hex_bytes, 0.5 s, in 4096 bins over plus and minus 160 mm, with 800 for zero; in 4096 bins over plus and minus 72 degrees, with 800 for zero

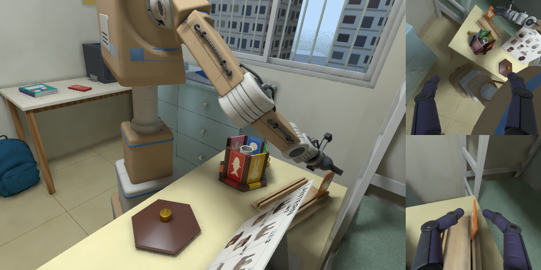R 473 435 671, 73 53 44, 53 -3 -85, 35, tips 0 -26 145, 0 25 147. L -21 76 1094, 34 87 -36, -13 -33 -93, 126, tips 0 75 146, 0 -74 147. Base. Camera 597, 3 45 89, 100 -7 0

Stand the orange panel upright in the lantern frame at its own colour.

72B803903800800800B80800800800800800800800800800800800800000800800800800800800800800800
